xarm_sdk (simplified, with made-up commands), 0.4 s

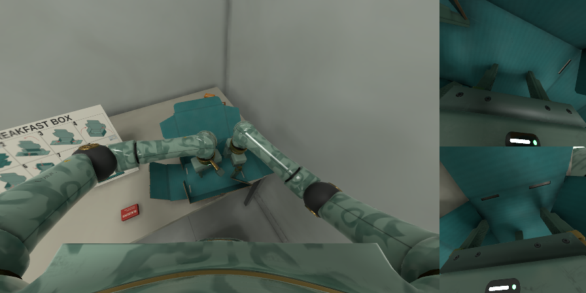R 451 -42 24, -3 21 -98, -96 -27 -3, 110. L 415 51 15, 0 0 -100, -43 90 0, 60. Base. Head 0 54. Camera 127 0 611, 58 0 -81, 0 -100 0
right.set_servo_cartesian([450.7, -42.3, 23.9, -178.5, 12.2, -74.2])
right.set_gripper_position(849)
left.set_servo_cartesian([415.5, 50.9, 14.8, -180.0, 0.0, -154.4])
left.set_gripper_position(466)
base.move(0.0, 0.0, 0.0)
head.move(0.0, 54.5)

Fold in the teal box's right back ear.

right.set_servo_cartesian([454.1, -103.6, 49.9, -179.1, 11.8, -73.9])
right.set_gripper_position(771)
left.set_servo_cartesian([414.7, 51.7, 3.4, -180.2, -0.1, -154.4])
base.move(0.0, -0.1, 0.0)
